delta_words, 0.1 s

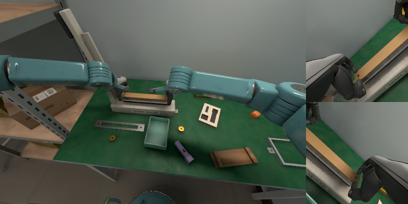R 77 417 390, 0 100 0, 10 0 99, 15, tips 17 26 107, 17 66 108, 6 45 64. L -146 416 412, 1 100 0, -10 0 -99, 15, tips 17 -26 107, 18 -66 109, 6 -45 63. Base. Camera 513, 0 75 66, 100 0 0

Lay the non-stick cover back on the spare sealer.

R down 4 close 15t501509496i502489495m500500500 L down 5 tipaway 0 close 15t500490495i502511495m500500500 B500500500
